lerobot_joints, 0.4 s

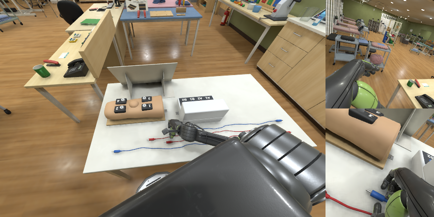R joints -11 45 -32 124 -3 -62 80, 345 -212 -3, 9 24 -97, 93 -36 0, 19, tips 17 23 106, 17 71 107, 6 44 74, -10 40 66, -21 39 59. L joints 23 105 20 126 66 -82 123, 421 410 588, 82 -18 -54, -31 -94 -16, 96, tips 15 12 123, 21 -106 124, 4 -106 125, -13 -107 122, -28 -104 102. Torso joints 469. Base. Head -27 53. Camera 86 -33 649, 54 -27 -80, -45 -89 0
{"right_j1.pos": -10.7, "right_j2.pos": 44.8, "right_j3.pos": -32.5, "right_j4.pos": 123.8, "right_j5.pos": -2.7, "right_j6.pos": -62.0, "right_j7.pos": 79.8, "right_grip.pos": 19, "right_thumb_x.pos": 16.6, "right_thumb_y.pos": 23.5, "right_thumb_z.pos": 106.2, "right_index_x.pos": 16.9, "right_index_y.pos": 70.5, "right_index_z.pos": 107.1, "right_middle_x.pos": 6.1, "right_middle_y.pos": 43.7, "right_middle_z.pos": 74.0, "right_ring_x.pos": -9.8, "right_ring_y.pos": 40.1, "right_ring_z.pos": 65.8, "right_little_x.pos": -21.5, "right_little_y.pos": 38.8, "right_little_z.pos": 59.5, "left_j1.pos": 22.7, "left_j2.pos": 104.9, "left_j3.pos": 20.3, "left_j4.pos": 126.3, "left_j5.pos": 65.5, "left_j6.pos": -81.9, "left_j7.pos": 122.8, "left_grip.pos": 100, "left_thumb_x.pos": 15.0, "left_thumb_y.pos": 12.0, "left_thumb_z.pos": 123.1, "left_index_x.pos": 21.1, "left_index_y.pos": -105.6, "left_index_z.pos": 124.2, "left_middle_x.pos": 4.0, "left_middle_y.pos": -106.2, "left_middle_z.pos": 125.3, "left_ring_x.pos": -12.6, "left_ring_y.pos": -106.9, "left_ring_z.pos": 121.5, "left_little_x.pos": -28.2, "left_little_y.pos": -104.4, "left_little_z.pos": 102.2, "t1.pos": 468.8, "forward.pos": 0.0, "left.pos": 0.0, "turn_left.pos": 0.0, "pan.pos": -27.0, "tilt.pos": 53.0}

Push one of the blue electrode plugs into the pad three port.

{"right_j1.pos": -19.3, "right_j2.pos": 47.5, "right_j3.pos": -25.6, "right_j4.pos": 119.3, "right_j5.pos": -1.1, "right_j6.pos": -38.7, "right_j7.pos": 88.1, "right_grip.pos": 20, "right_thumb_x.pos": 16.6, "right_thumb_y.pos": 23.4, "right_thumb_z.pos": 106.2, "right_index_x.pos": 16.5, "right_index_y.pos": 70.4, "right_index_z.pos": 107.1, "right_middle_x.pos": 6.2, "right_middle_y.pos": 43.6, "right_middle_z.pos": 73.7, "right_ring_x.pos": -9.9, "right_ring_y.pos": 40.4, "right_ring_z.pos": 65.7, "right_little_x.pos": -20.8, "right_little_y.pos": 38.7, "right_little_z.pos": 59.1, "left_j1.pos": 22.6, "left_j2.pos": 105.0, "left_j3.pos": 20.4, "left_j4.pos": 126.3, "left_j5.pos": 65.5, "left_j6.pos": -81.8, "left_j7.pos": 122.9, "left_grip.pos": 100, "left_thumb_x.pos": 15.0, "left_thumb_y.pos": 11.9, "left_thumb_z.pos": 123.1, "left_index_x.pos": 21.1, "left_index_y.pos": -105.6, "left_index_z.pos": 124.2, "left_middle_x.pos": 4.0, "left_middle_y.pos": -106.2, "left_middle_z.pos": 125.3, "left_ring_x.pos": -12.6, "left_ring_y.pos": -106.9, "left_ring_z.pos": 121.5, "left_little_x.pos": -28.2, "left_little_y.pos": -104.4, "left_little_z.pos": 102.2, "t1.pos": 468.7, "forward.pos": -0.1, "left.pos": 0.0, "turn_left.pos": 0.0, "pan.pos": -27.0, "tilt.pos": 53.0}
